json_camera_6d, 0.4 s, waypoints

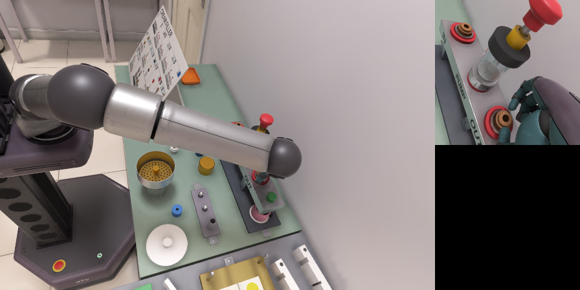R 129 82 693, -19 63 75, 53 -58 62, 15, tips 17 25 106, 17 68 107, 6 43 74, -10 40 65, -21 39 59. Base. Camera 1476, 19 -63 -75
{"arm": {"position": [0.129, 0.082, 0.693], "rotation": [-0.826, -0.516, 0.226, 0.531, -0.579, 0.619], "gripper": 0.015, "thumb": [0.017, 0.025, 0.106], "index": [0.017, 0.068, 0.107], "middle": [0.006, 0.043, 0.074], "ring": [-0.010, 0.040, 0.065], "little": [-0.021, 0.039, 0.059]}, "base": [0.000, 0.000, 0.000]}

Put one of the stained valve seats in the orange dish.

{"arm": {"position": [0.099, 0.049, 0.632], "rotation": [-0.682, -0.636, 0.361, 0.706, -0.446, 0.550], "gripper": 0.016, "thumb": [0.017, 0.026, 0.106], "index": [0.017, 0.067, 0.107], "middle": [0.007, 0.044, 0.074], "ring": [-0.010, 0.040, 0.066], "little": [-0.021, 0.040, 0.059]}, "base": [0.000, 0.000, 0.000]}
